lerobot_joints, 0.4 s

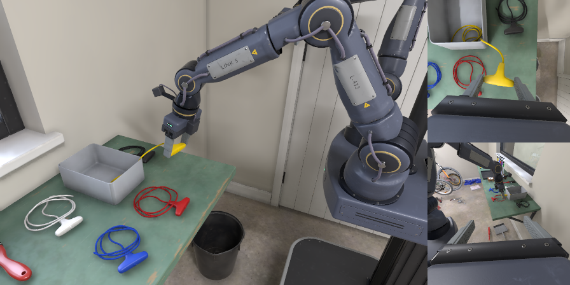R joints 4 -2 0 102 43 70 81, 414 -132 1210, 26 84 -47, 97 -24 10, 110. L joints -7 34 -21 83 -5 46 165, 583 299 964, 27 -2 -96, -12 -99 -1, 68. Torso joints 507. Camera 194 896 1402, 35 -78 -51, -91 -42 1
{"right_j1.pos": 4.3, "right_j2.pos": -2.0, "right_j3.pos": 0.0, "right_j4.pos": 102.1, "right_j5.pos": 43.3, "right_j6.pos": 70.5, "right_j7.pos": 81.5, "right_grip.pos": 100, "left_j1.pos": -7.4, "left_j2.pos": 34.1, "left_j3.pos": -21.4, "left_j4.pos": 83.1, "left_j5.pos": -5.0, "left_j6.pos": 45.6, "left_j7.pos": 164.8, "left_grip.pos": 62, "t1.pos": 506.8}

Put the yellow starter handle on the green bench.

{"right_j1.pos": 4.3, "right_j2.pos": -2.0, "right_j3.pos": 0.0, "right_j4.pos": 102.1, "right_j5.pos": 43.4, "right_j6.pos": 70.4, "right_j7.pos": 81.5, "right_grip.pos": 100, "left_j1.pos": -24.8, "left_j2.pos": 36.4, "left_j3.pos": -38.1, "left_j4.pos": 98.1, "left_j5.pos": 5.8, "left_j6.pos": 34.7, "left_j7.pos": 165.7, "left_grip.pos": 53, "t1.pos": 506.9}
